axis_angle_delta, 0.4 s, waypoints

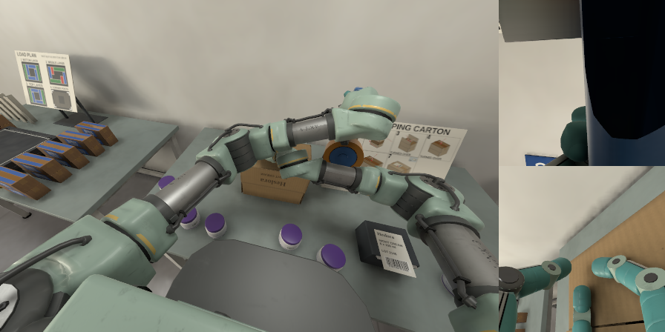R 622 86 199, 82 44 -37, -33 -17 -93, 24, tips 0 -20 146, 17 10 147, -17 10 147. L 665 -177 367, 95 -19 -25, 6 89 -45, 30, tips 0 -1 136, -36 23 70, 23 12 86. Base. Head 14 45. Camera 105 18 591, 68 17 -71, 25 -97 0

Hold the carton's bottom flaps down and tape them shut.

right position: 0.0 0.0 -1.1; rotation: -0.92 -0.25 -0.30 0.4; gripper: 2.6; thumb: 0.0 0.0 0.0; index: 0.1 0.1 0.0; middle: 0.1 0.5 0.0
left position: 2.0 2.9 0.2; rotation: 0.96 0.17 -0.23 5.1; gripper: 1.5; thumb: 0.0 -0.2 -0.1; index: 5.6 -3.0 -5.8; middle: -4.1 -2.9 -5.9
base: 0.0 0.0 0.0
